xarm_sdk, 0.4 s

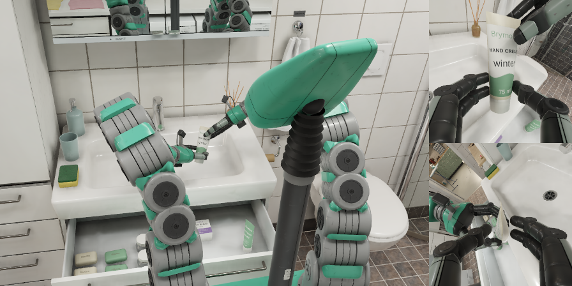R 654 2 1032, 2 82 -57, 77 -37 -52, 27, tips 0 -22 144, 12 22 146, -12 22 146. L 627 40 974, 56 -72 -41, -73 -66 15, 29, tips 0 24 145, 12 -23 146, -12 -22 146. Camera -642 318 1879, 81 -21 -55, -23 -97 3
right.set_servo_cartesian([654.1, 2.0, 1032.5, -137.6, -40.0, 33.7])
right.set_gripper_position(181)
right.move_thumb(0.0, -21.7, 144.4)
right.move_index(11.5, 22.2, 145.8)
right.move_middle(-11.5, 22.2, 145.8)
left.set_servo_cartesian([627.0, 39.6, 973.6, 159.6, -63.8, -29.5])
left.set_gripper_position(197)
left.move_thumb(0.0, 23.8, 145.0)
left.move_index(11.5, -23.1, 145.9)
left.move_middle(-11.5, -21.8, 146.1)

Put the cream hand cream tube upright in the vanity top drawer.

right.set_servo_cartesian([654.1, 10.1, 1025.9, -137.5, -40.0, 33.6])
right.set_gripper_position(204)
right.move_thumb(0.0, -24.3, 145.0)
right.move_index(11.5, 23.2, 146.5)
right.move_middle(-11.5, 23.2, 146.5)
left.set_servo_cartesian([627.1, 39.7, 974.0, 159.6, -63.7, -29.4])
left.set_gripper_position(96)
left.move_thumb(0.0, 2.1, 136.3)
left.move_index(11.5, -7.2, 140.9)
left.move_middle(-11.5, -6.9, 141.4)
